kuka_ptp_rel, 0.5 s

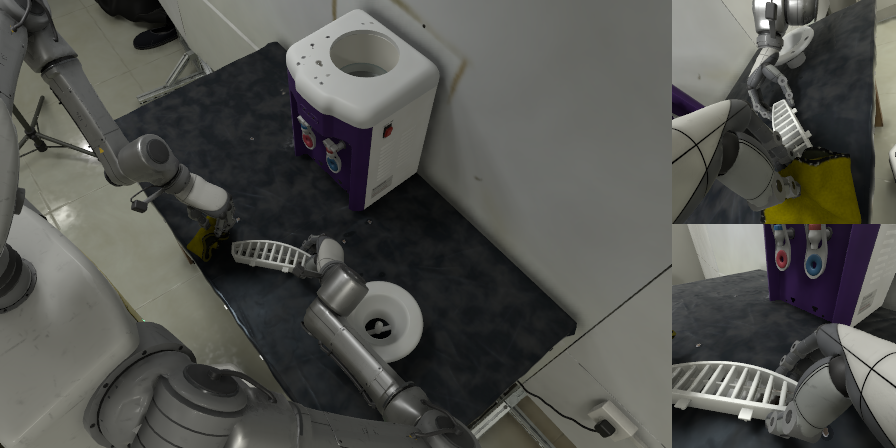R joints 33 48 -77 115 14 -31 86, 481 -27 29, -21 53 -82, 93 36 0, 40, tips 14 21 134, 25 79 136, 6 76 135, -12 71 131. L joints 77 67 -129 135 -12 -29 83, 393 148 100, 0 0 -100, -48 88 0, 9, tips 15 -29 135, 26 -54 136, 10 -56 137, -11 -51 131. Torso joints 755. Base. Camera 100 -424 1088, 41 32 -85, 64 -77 1

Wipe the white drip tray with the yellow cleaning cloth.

R: PTP_REL {A1 -0.05, A2 0.00, A3 0.02, A4 0.08, A5 -0.09, A6 -0.08, A7 0.02}
R: GRIP(25.3)
L: PTP_REL {A1 -1.35, A2 -7.67, A3 3.15, A4 -4.75, A5 3.22, A6 -1.87, A7 1.25}
L: GRIP(0.0)
